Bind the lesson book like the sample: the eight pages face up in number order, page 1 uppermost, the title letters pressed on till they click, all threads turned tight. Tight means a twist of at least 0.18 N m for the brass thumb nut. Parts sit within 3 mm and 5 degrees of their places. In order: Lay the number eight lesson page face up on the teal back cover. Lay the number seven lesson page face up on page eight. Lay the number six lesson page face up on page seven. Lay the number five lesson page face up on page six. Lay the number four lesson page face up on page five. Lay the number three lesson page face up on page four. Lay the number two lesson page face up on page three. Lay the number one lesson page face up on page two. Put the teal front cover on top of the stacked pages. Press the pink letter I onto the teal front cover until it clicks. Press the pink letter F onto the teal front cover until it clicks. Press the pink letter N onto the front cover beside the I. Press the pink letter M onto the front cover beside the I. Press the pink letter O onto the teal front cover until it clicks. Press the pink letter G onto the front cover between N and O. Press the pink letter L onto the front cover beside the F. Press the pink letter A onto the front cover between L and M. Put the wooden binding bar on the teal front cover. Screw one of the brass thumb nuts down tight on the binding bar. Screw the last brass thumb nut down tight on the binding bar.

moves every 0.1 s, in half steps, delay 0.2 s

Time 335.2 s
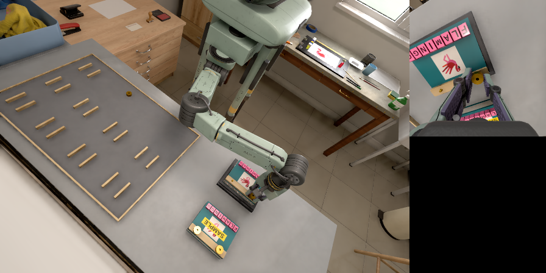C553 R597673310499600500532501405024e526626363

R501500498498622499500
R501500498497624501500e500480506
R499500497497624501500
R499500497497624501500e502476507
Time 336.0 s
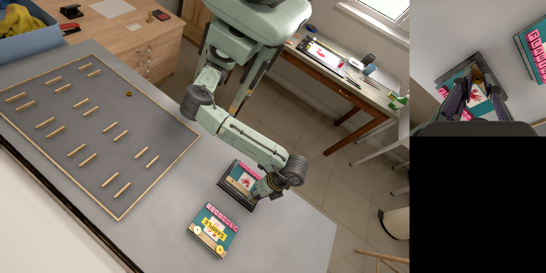C553 R597674310500600501401500487024e526619366

R498500499499544502500
R498500499499540502500e503486503
R496500499499542502500
R496500499499546502500
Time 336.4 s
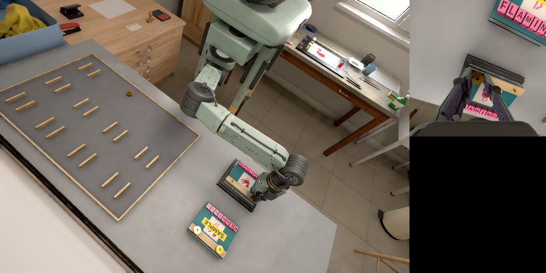C553 R597674310500600500406500535024e527616366

R498500499499572502500e501506498
R498500499499604502500
R497500501499620502500e500502500
R497500501499624502500e498504499
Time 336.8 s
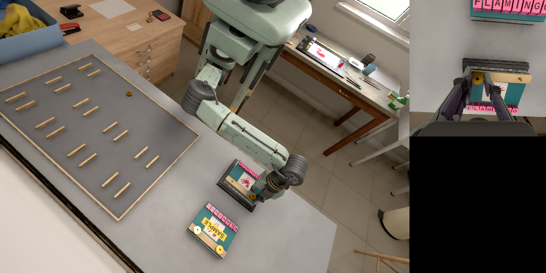C553 R597674310500600500428500570024e527616366

R499500502499624502500
R499500502499616502500
R499500502499574502500
hold
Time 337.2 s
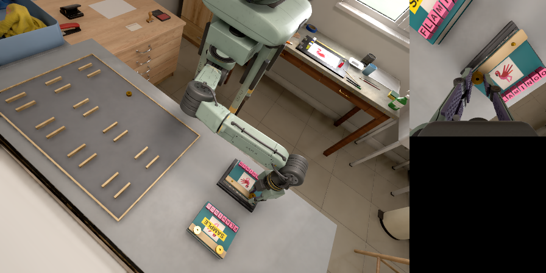C553 R597674310499600500508500600024e527616366

R497498501500504500500
hold
hold
R500500500500450500510e500502500
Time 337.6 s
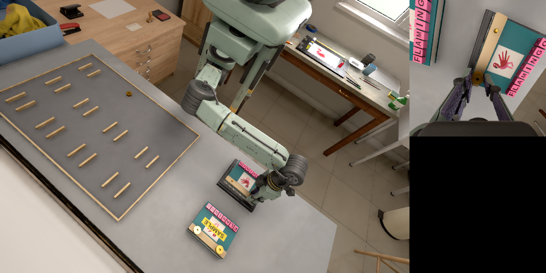C553 R597674310500600500531500595024e527615367

R500500500500400500509
R500498500500378500500e498520493
R500500500502376501500
R501500498500376500500e498520493
